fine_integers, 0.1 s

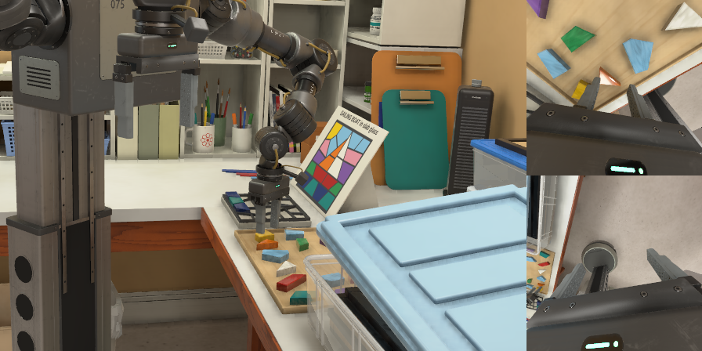R 512 -348 468, 0 0 -100, 0 -100 0, 110. L 196 381 70, 1 0 -100, 0 -100 0, 48. Base. Camera 1233 -1108 673, -56 79 -25, 81 59 5
51195,-34751,46818,31411,-3,-1,11000,19562,38092,7043,31406,-51,152,4843,0,0,0

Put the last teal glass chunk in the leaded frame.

51193,-34783,46813,31421,-3,-5,11000,25329,33495,6931,31291,2824,14,4843,22,7,-5
